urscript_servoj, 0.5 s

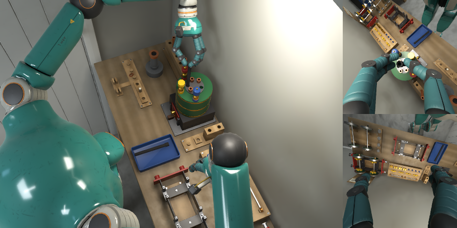R joints 126 98 -73 120 128 -109 -34, 295 -302 405, 1 -1 -100, 0 100 -1, 126, tips 0 -75 146, 12 74 147, -12 74 147. L joints 125 45 -117 55 -12 88 139, 527 81 333, -31 -52 -80, -51 80 -33, 13, tips 0 17 145, 12 -10 145, -12 -17 147. Torso joints 473. Base. Camera 30 -445 1277, 31 38 -87, 80 -61 2
servoj([2.1927, 1.7144, -1.2795, 2.1026, 2.2404, -1.9006, -0.5911]) # right
rq_move(0) # right
set_thumb([0.000, -0.075, 0.146]) # right
set_index([0.012, 0.074, 0.147]) # right
set_middle([-0.012, 0.074, 0.147]) # right
servoj([2.1781, 0.7875, -2.0401, 0.9655, -0.2037, 1.5392, 2.4201]) # left
rq_move(229) # left
set_thumb([0.000, 0.017, 0.145]) # left
set_index([0.012, -0.010, 0.145]) # left
set_middle([-0.012, -0.017, 0.147]) # left
set_torso([0.473])
set_base([0.000, 0.000, 0.0000])

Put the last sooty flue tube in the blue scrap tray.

servoj([2.1970, 1.7158, -1.2767, 2.1020, 2.2423, -1.9038, -0.5901]) # right
servoj([2.4276, 0.6768, -2.2389, 1.1615, -0.4467, 1.3623, 2.5811]) # left
rq_move(219) # left
set_index([0.012, -0.017, 0.147]) # left
set_middle([-0.012, -0.018, 0.147]) # left
set_torso([0.472])
